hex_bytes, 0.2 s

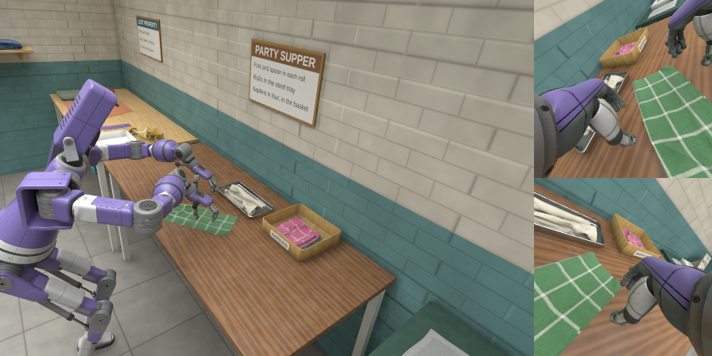R -215 850 1215, 6 100 -5, 100 -6 2, 57, tips 15 11 124, 21 83 125, 4 83 125, -12 84 122. L -255 843 1423, 4 99 -10, -99 5 15, 58, tips 15 -11 125, 21 -83 126, 4 -83 125, -13 -84 122. Base. Camera 937, 3 46 89, 100 -7 0

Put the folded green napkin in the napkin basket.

8A570C8548387D393C6738008008008008008008008008008008008008077AA8537C584C910668800800800800800800800800800800800800800800800
